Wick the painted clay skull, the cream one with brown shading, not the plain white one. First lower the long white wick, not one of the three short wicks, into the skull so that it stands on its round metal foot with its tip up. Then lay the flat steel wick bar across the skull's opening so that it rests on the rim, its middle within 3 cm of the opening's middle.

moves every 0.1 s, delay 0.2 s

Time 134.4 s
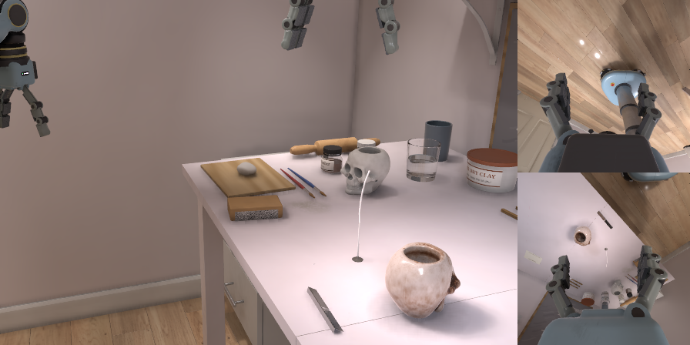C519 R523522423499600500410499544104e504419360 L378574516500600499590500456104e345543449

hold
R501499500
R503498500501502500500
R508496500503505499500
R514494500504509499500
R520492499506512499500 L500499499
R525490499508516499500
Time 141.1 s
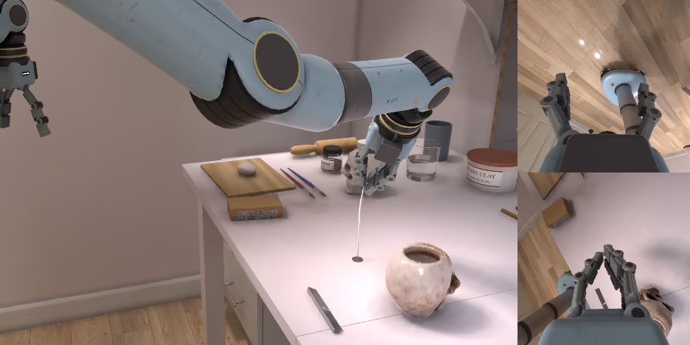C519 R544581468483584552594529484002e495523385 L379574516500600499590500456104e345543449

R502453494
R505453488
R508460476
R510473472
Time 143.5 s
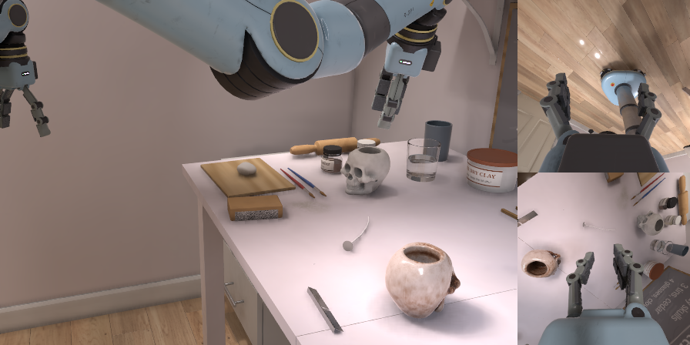C519 R549552468491591541511460591034e499515388 L379574516500600499590500456104e345543449

R499494510498447476500
R499493509498446477500
R498493509498445477500
R498492509497445478500
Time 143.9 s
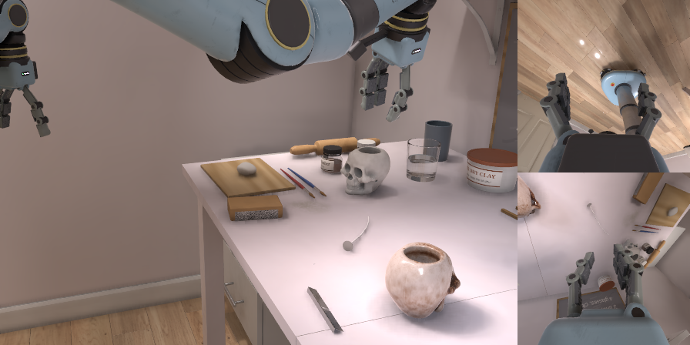C519 R549550472495594535428473564034e497511397 L379574516500600499590500456104e345543449

R497491509496445479500
R497490509495445480500
R496491509495445481500
R497489508495445482500
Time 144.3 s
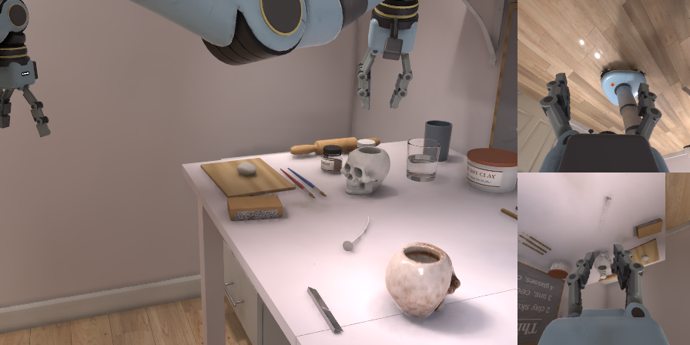C519 R548547476499596529400501496034e495508403 L379574516500600499590500456104e345543449

R497489508494444483500
R497488508493444483500
R495487508492444484500
R495487507491444485500
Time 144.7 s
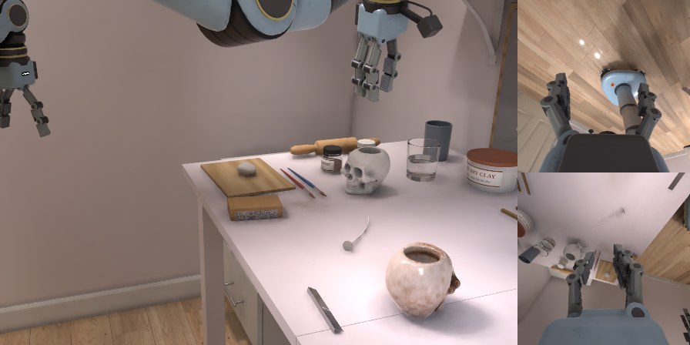C519 R547544479503597523427518435034e494505407 L379574516500600499590500456104e345543449

R496485508491443486500
R496486507490446488500
R496487506491452490500
R496489505492461492500
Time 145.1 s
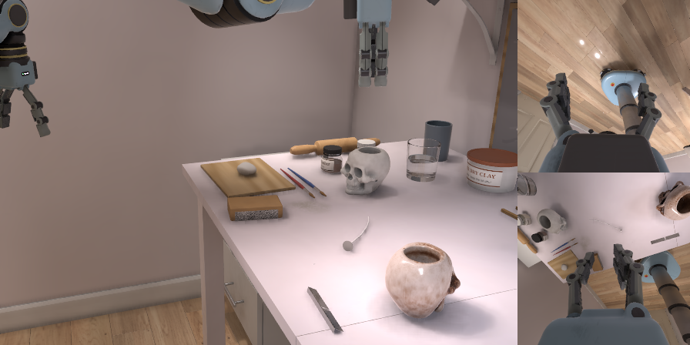C519 R546539482509598516498516401034e491500413 L379574516500600499590500456104e345543449

R497492503494470494500
R498493502496480496500
R499497500498490498500
hold
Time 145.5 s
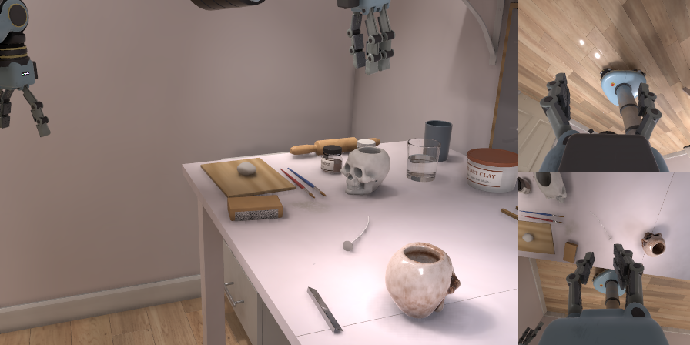C519 R544534484513599511553503415034e489496417 L379574516500600499590500456104e345543449

hold
R500500500500500500500
hold
hold
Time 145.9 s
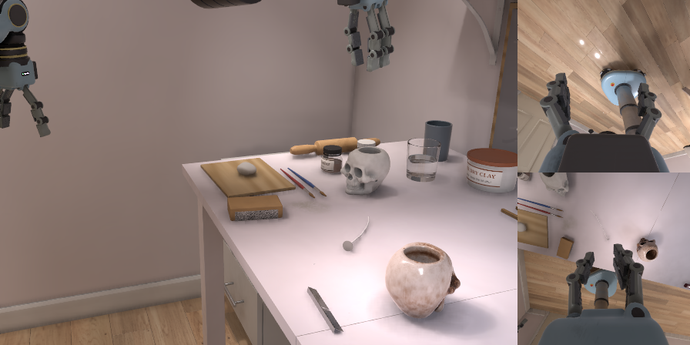C519 R544533484514598511560500420034e489496417 L379574516500600499590500456104e345543449

hold
R500501499 L500501500
R500504499e500505500 L500504500e500505500
R500509499e500510500 L499509499e500510500
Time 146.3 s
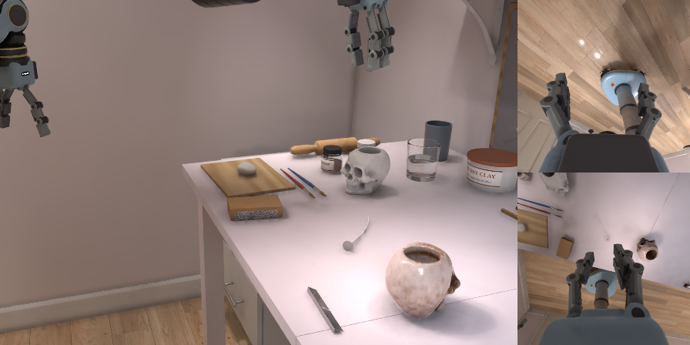C519 R544533484514598511560500420034e489495417 L379574516500600499590500456104e345543449

R499514500e500516500 L499513499e500515500
R499517500e500519500 L500517500e500519500
R499521500e500523500 L500521500e500522500
R500525500e501525500 L500526499e500524499
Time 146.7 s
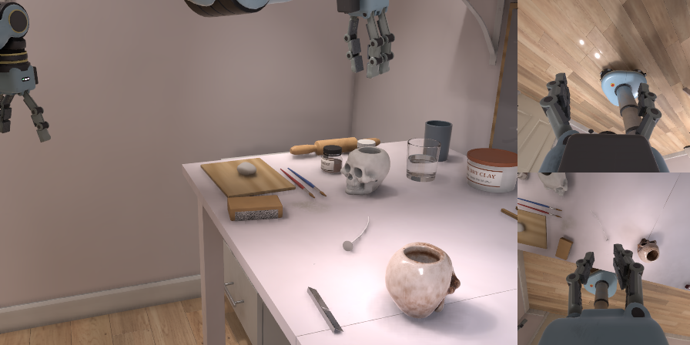C519 R544537484514598511560500420034e489499417 L378578516500600499590500456104e345546449

R500527499e500526500 L500528499e500524499
R500525499e501525500 L500525500e500523500
R500521499e501524500 L500521500e500522501
R500520500e501523501 L500521500e500522501
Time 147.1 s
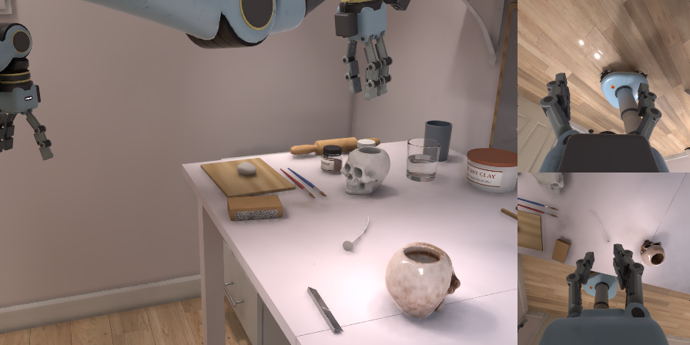C519 R544547484514599511560500420034e489509417 L378588516500600499590500456104e345555448

R500522500e501524501 L499523499e500523500
R500521500e501524501 L499523499e500523500
R500522499e501525501 L499525499499500500500e500523500
R500520499e501524501 L499525498e500523500
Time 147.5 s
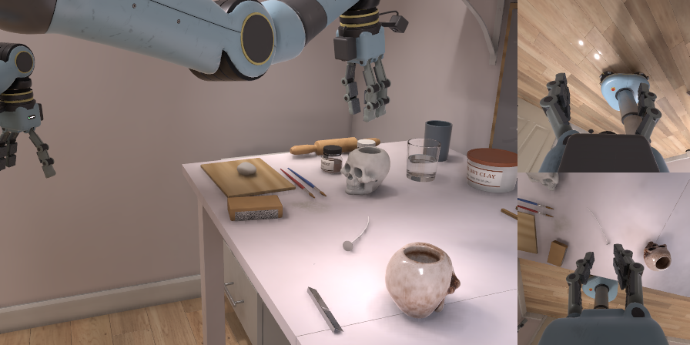C519 R544556484514598511560500420034e489519417 L379597516500600499590500456104e345564448

R500521499e501524501 L499525498499500501500e501523500
R500520500e501524501 L499524498e501523500
R499521500e501524501 L500525498499500501500e501523500
R499521500e501524501 L499525498e500523500
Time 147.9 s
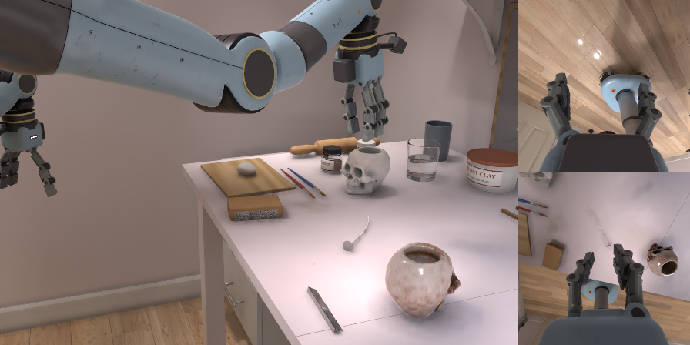C519 R544565484514598511560500420034e490529417 L378607516499600498590500456104e345573448

R499521500e501524501 L499525498499500500500e500523500
R500521499e501524501 L499526498499500500500e499523500
R500520499e502524501 L499526498e500523500
R500520500e502524501 L499526498499500501500e500523500
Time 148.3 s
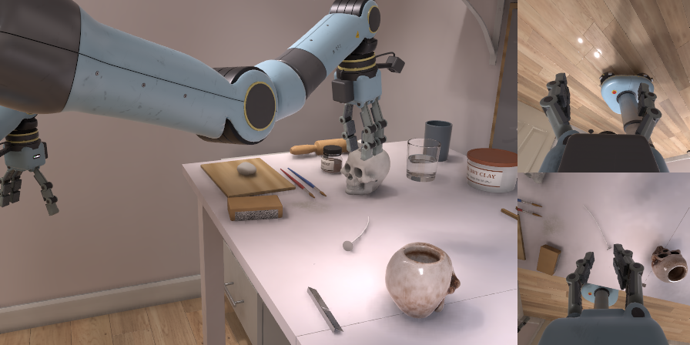C519 R544573484514598511560500420034e490539418 L378617515498600497590500456104e345582448

R499520500e501524502 L499526498498500501500e500523501
R499521500e501525501 L499528498e500523500
R500521499e502525501 L498527497499500501500e499523500
R500521499e502524501 L498526497499500501500e499524499
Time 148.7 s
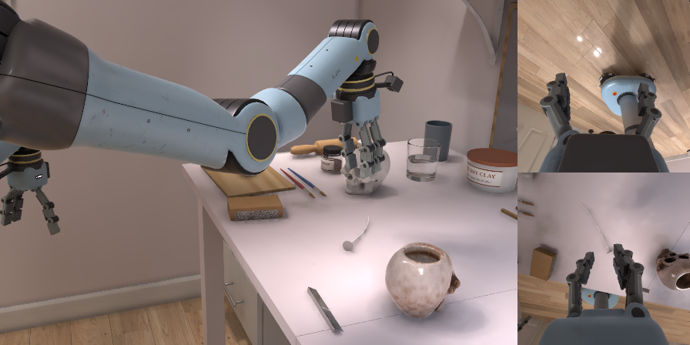C519 R544583484514598511560500420034e491551418 L378629514497600495590500456104e345594448

R500520500e502524502 L499526497498500501500e500524500
R500520500e502525502 L499528497e500524500
R500520500e502525502 L498528497498500500500e499525499
R500520499e502526502 L498528497499500500500e499525499
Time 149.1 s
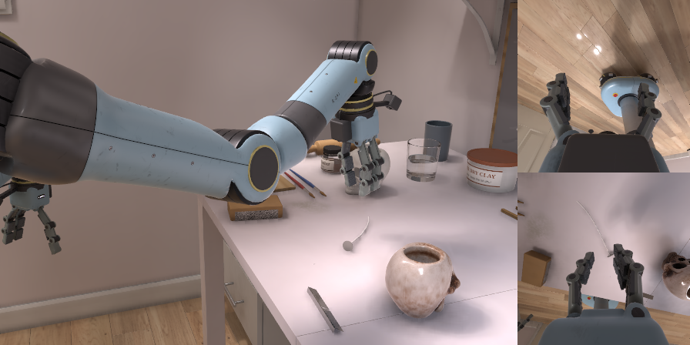C519 R544590484514598511560500420034e491559418 L377639513496600493590500456104e345601448

R499522499e502526501 L498529497498500501500e500525499
R500521500e502526502 L499529496498500501500e501524499
R500521500e502526502 L499529496498500501500e500525499
R500519500e503526502 L498529496498500501500e500526499
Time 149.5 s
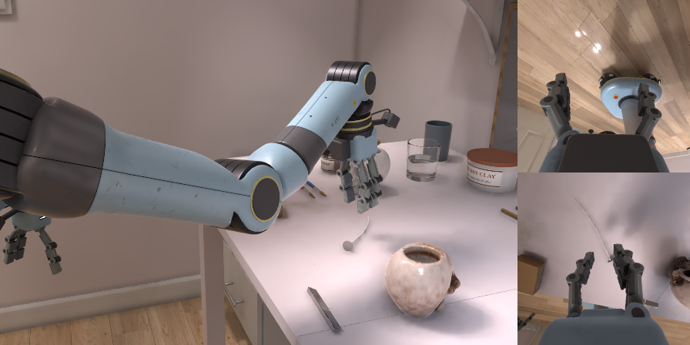C519 R544599484514598511560500420034e492569418 L376651512496599491590500456104e344611448

R499517499e503526502 L498526496e500526500
R500512499e503521502 L498519497499500501500e500522500
R500507500e502514502 L499512498e500515500
R500502500 L499506499
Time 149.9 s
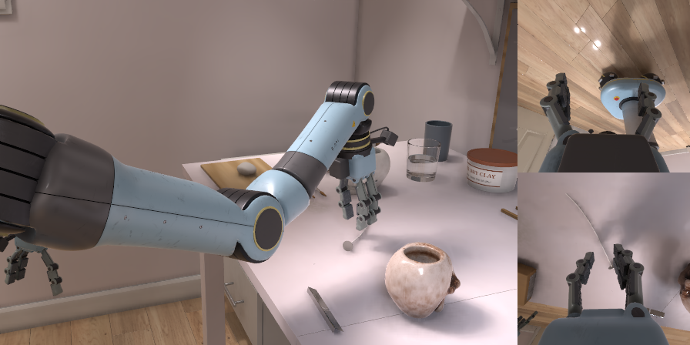C519 R544607484514598511560500420034e493580419 L376662511494599488590500456104e345621447

hold
hold
R500501499
L500501500
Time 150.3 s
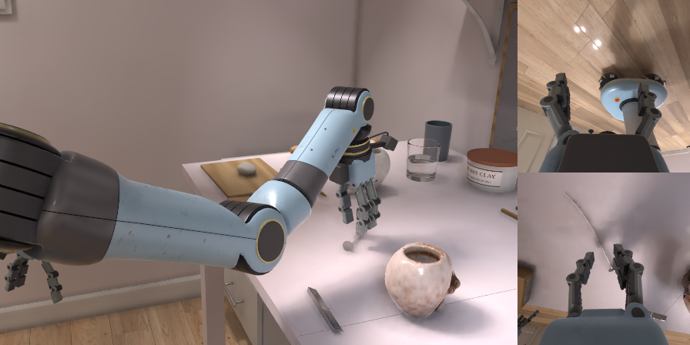C519 R544608484514598511560500420034e494583419 L376665510494599488590500456104e345625447

hold
R500501500499499501497
R500505501497498504500
R501509502495497506496
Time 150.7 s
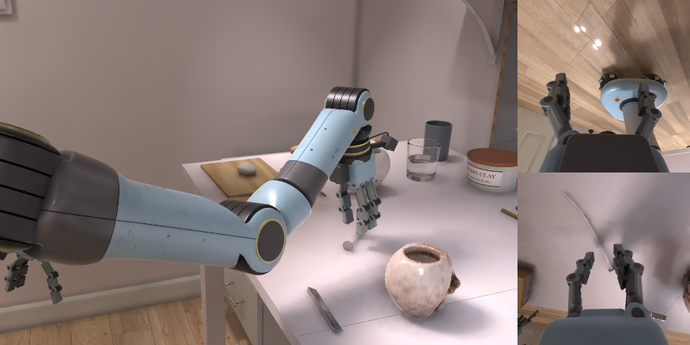C519 R544608484514598511560500420034e494583419 L375666510494599487590500456104e345625447

R501512503493496508500
R501512502493496508500
R500510501495497506500
R500509500498498503500
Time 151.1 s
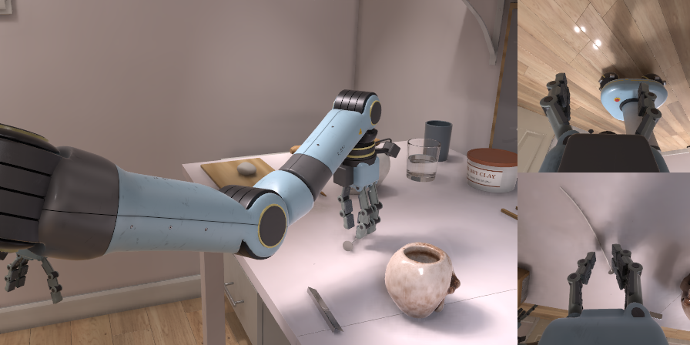C519 R545612485506600505563500423029e494577423 L376666510494599488590500456104e345625447

R500510500
R500510500500500500500
hold
R500505500500500500497
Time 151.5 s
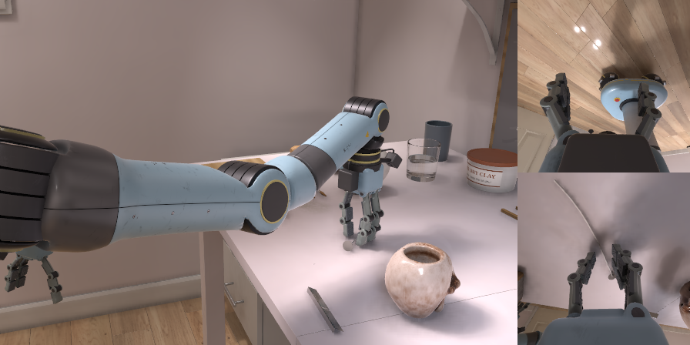C519 R545616486500600500566500425029e495571425 L376666510494599487590500456104e345625447

R500505500500500500509
hold
hold
hold
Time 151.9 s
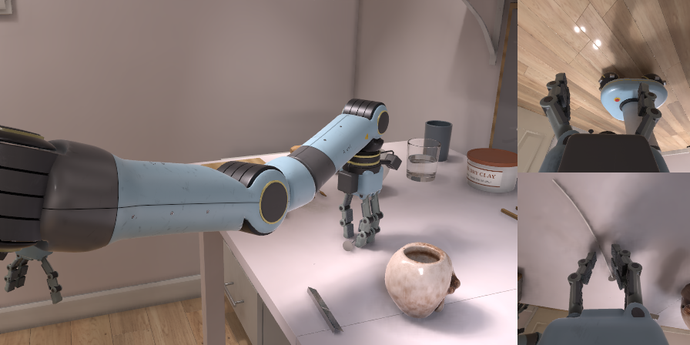C519 R545616486500600500566500425027e495571425 L375666510494599487590500456104e345625447

hold
R500504500500500500490
R500504500500500500490
R500504500500500500490
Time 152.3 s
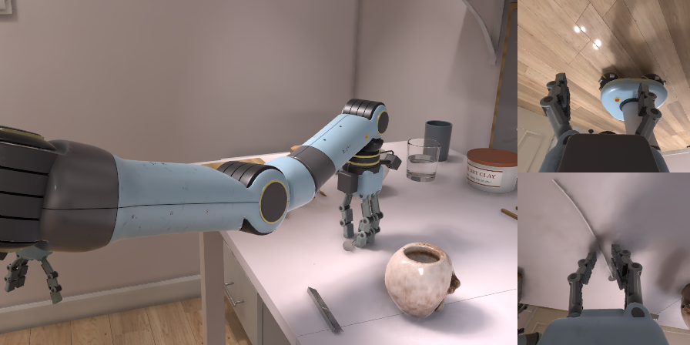C519 R545616486500600500566500425028e495571425 L375666510494599487590500456104e345625447

R501504499500500500481
hold
hold
hold
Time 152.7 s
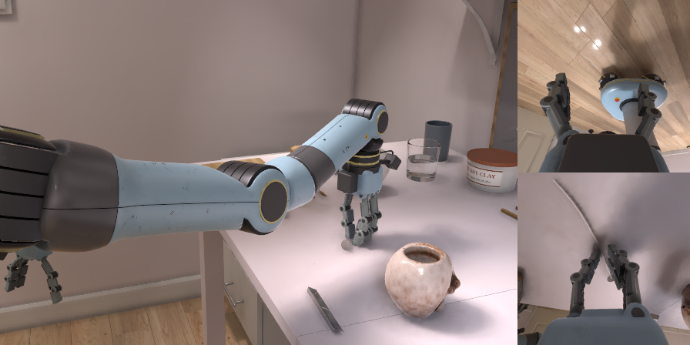C519 R545616486500600500566500425011e495571425 L375666510494599487590500456104e345625447

R500503500
hold
hold
R500491499503501497500
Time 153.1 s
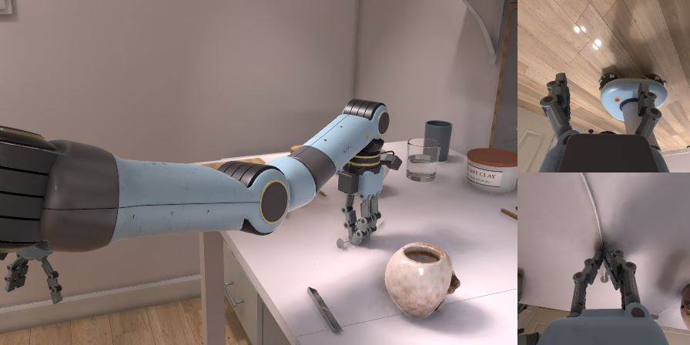C519 R545616486500600500566500425002e495571425 L376666510494599487590500456104e345625447

R499479499506501493500
R497474496509501489500
R494479493510501486500
R491486489511501485500
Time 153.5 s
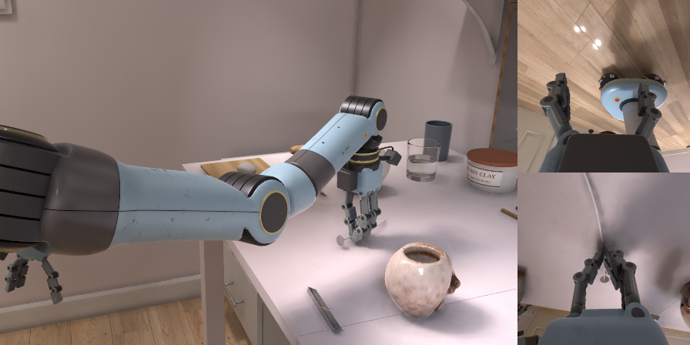C519 R545611486506600506565500424002e494579422 L376666510493599487590500456104e345625447

R489489488512500485500
R488489487512500485500
R487490487512501485500
R487490486512501485500
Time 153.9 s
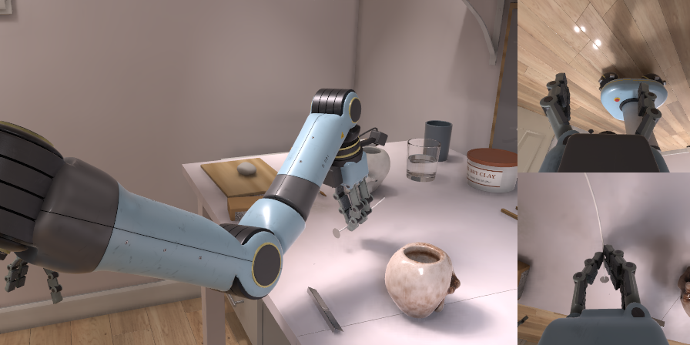C519 R542606482524595519565499424002e492592414 L376666510494599487590500456104e345625447

R487490486512501484500
R488489486512501484500
R487490487512501485500
R487491487512501485500
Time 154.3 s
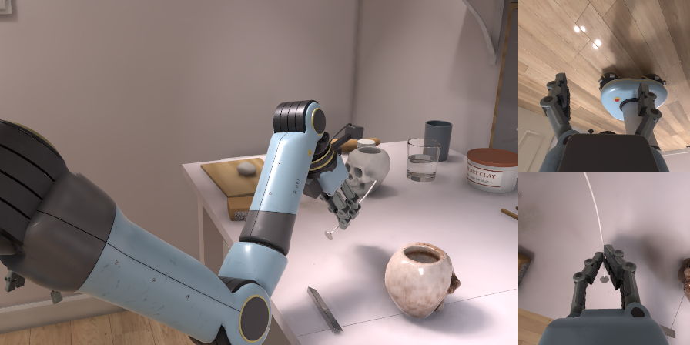C519 R537602477544583534564498423002e487606402 L375666510494599487590500456104e345625447

R487492487513501484500
R487492486513500484500
R486493485512500484500
R485495485512501485500
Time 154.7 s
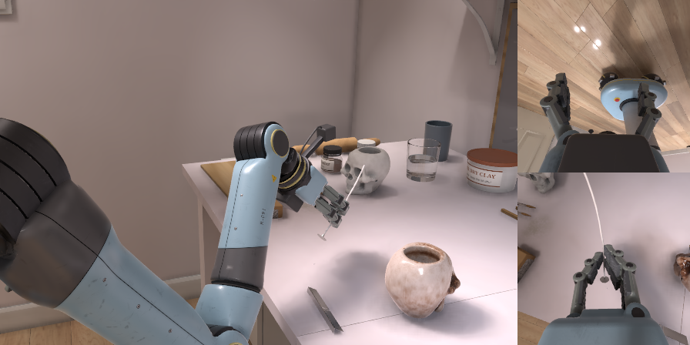C519 R531598471562562548562498422002e478618387 L375666510494599487590500456104e345625447

R484496484513501485500
R483497482513501484500
R482499481512501484500
R482500482512501484500
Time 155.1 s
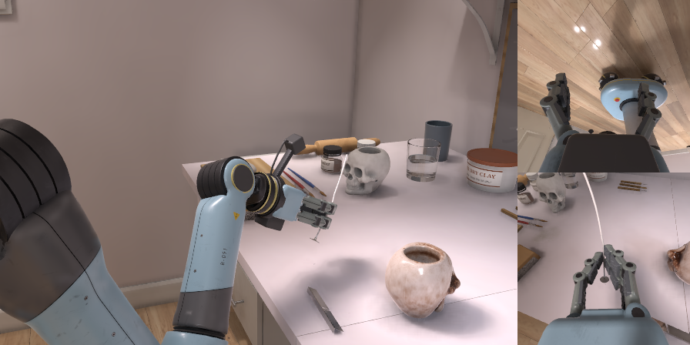C519 R526596465572542555561499421002e469624377 L375666510494599487590500456104e345625447

R483501482513501484500
R484503483513501484500
R485505485512501485500
R488509489509500488500
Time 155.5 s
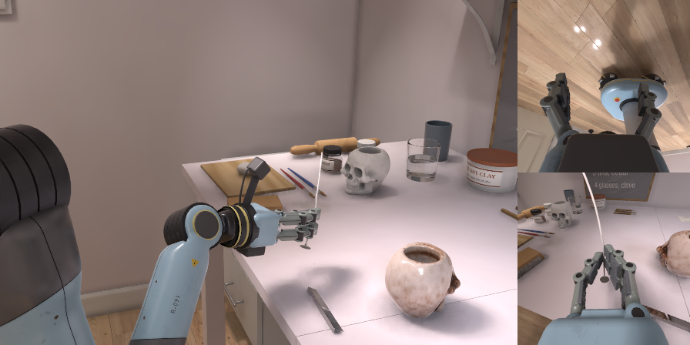C519 R518595457580512559559499420002e447630358 L375666510494599487590500456104e345625447

R491513492507500490500
R495516496506500492500
R497517498505500494500
R499512500
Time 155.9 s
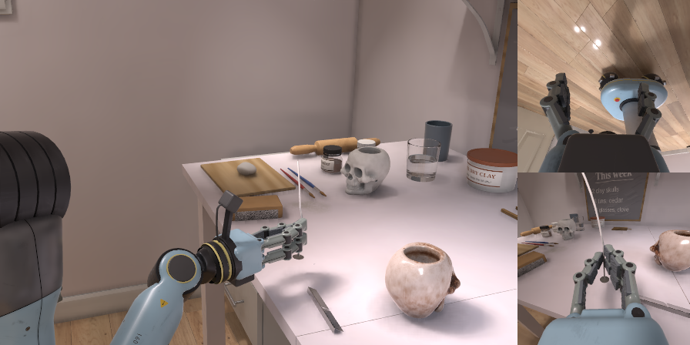C519 R514598453581494559559500419002e439630351 L375666510494599487590500456104e345625447

hold
hold
hold
R500502499
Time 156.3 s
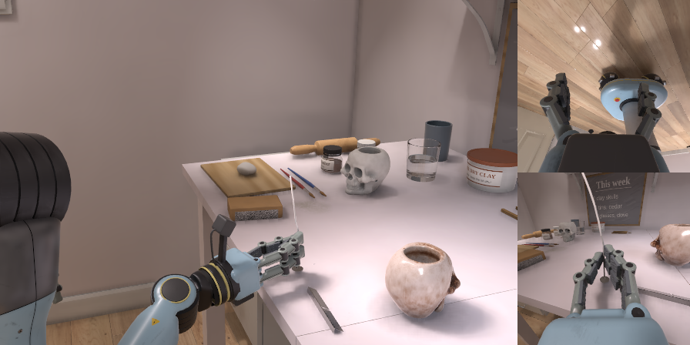C519 R513603453580487558559500419002e436629349 L375666510494599487590500456104e345625447

R500504499500500499500
R500506500
R500505500
hold
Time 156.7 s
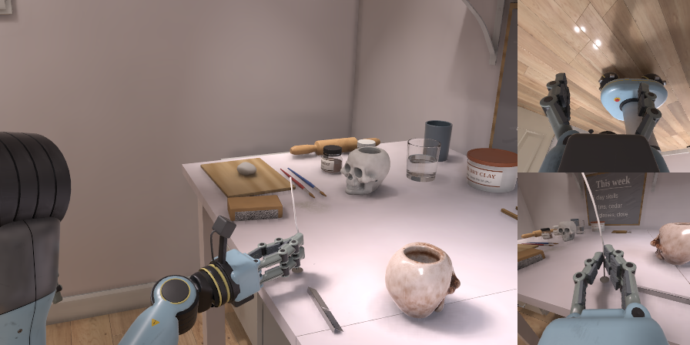C519 R513604452580487558559500419002e436629348 L375666510494599487590500456104e345625447

R499501500500500500539
hold
hold
hold
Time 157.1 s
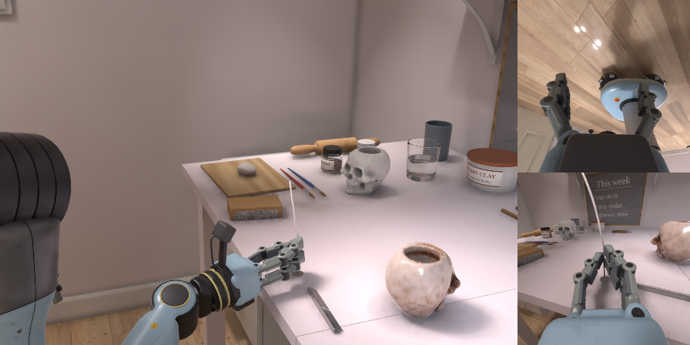C519 R513605452580486558559500419002e436629348 L375666510494599487590500456104e345625447

hold
hold
hold
hold
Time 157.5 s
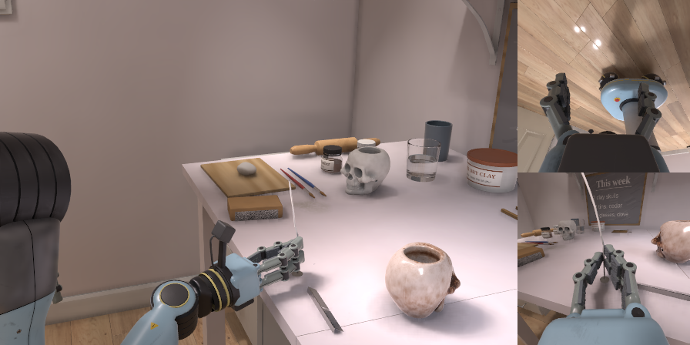C519 R513605453580486558559500419014e435629348 L375666510494599487590500456104e345625447

hold
hold
R499499498
R494497495
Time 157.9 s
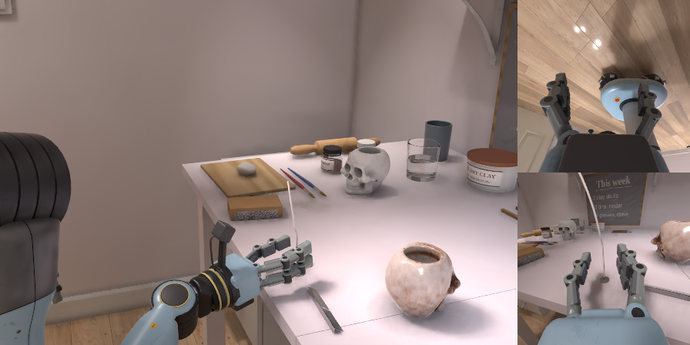C519 R513605453580486558559500419045e435629348 L375666510494599487590500456104e345625447

R488494491
R484492488
R485492488
R490495493
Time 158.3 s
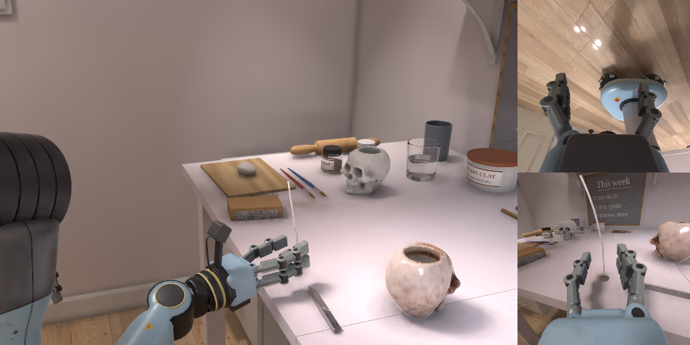C519 R511604451580486558559499419045e432629347 L376666510493599487590500456104e345625447

hold
hold
hold
hold
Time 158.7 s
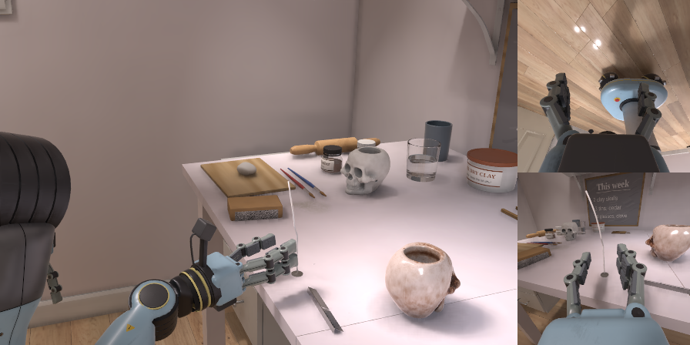C519 R507602448580486558559500419045e426628345 L375666510494599487590500456104e345625447

hold
R500499499 L500498500
R500495499e501496499 L500494500e500495501
R500489500e501491500 L500489500e500489501
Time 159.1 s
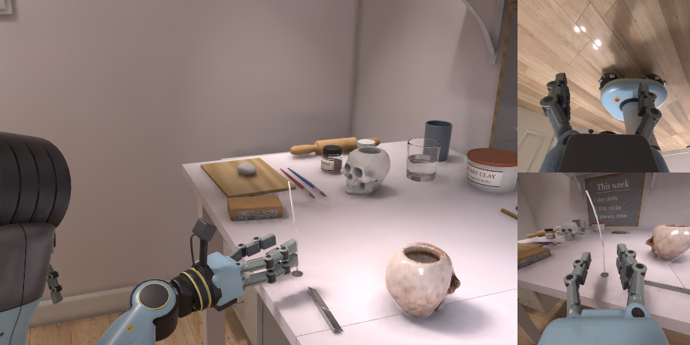C519 R507602448580486558559500419045e426628345 L375666510494599487590500456104e345625447

R500483500e500486500 L500484500e500483500
R500480500e500482500 L500480500e500479500
R499476499e500479500 L500476500e500476500
R499471499e501478501 L500472500e500474501
